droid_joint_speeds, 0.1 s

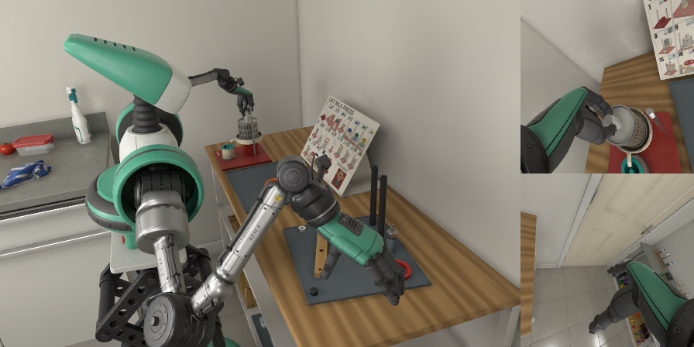R joints -6 62 58 117 53 -110 28, 334 -560 326, -1 0 -100, 77 -64 0, 96, tips 15 -12 123, 21 106 124, 4 106 125, -13 107 122, -28 104 102. L joints -31 97 31 56 100 -51 -1, 460 733 214, 2 -2 -100, -87 -49 0, 17, tips 15 -30 124, 21 -62 125, 5 -62 126, -13 -57 122, -28 -59 109. Torso joints 268. Base. Camera 58 -1062 816, 21 87 -44, 96 -28 -8

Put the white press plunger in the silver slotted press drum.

[0.00, 0.00, 0.00, 0.00, 0.00, 0.00, 0.00, 0.00, 0.000, 0.000, 0.000, 0.000, 0.000, 0.000, 0.000, 0.000, 0.000, 0.000, 0.000, 0.000, 0.000, 0.000, 0.000, -0.07, 0.01, -0.02, -0.01, 0.06, 0.07, -0.01, 0.98, 0.000, 0.000, 0.000, 0.000, 0.000, 0.000, 0.000, 0.000, 0.000, 0.000, 0.000, 0.000, 0.000, 0.000, 0.000, 0.000, 0.000, 0.000, 0.00]
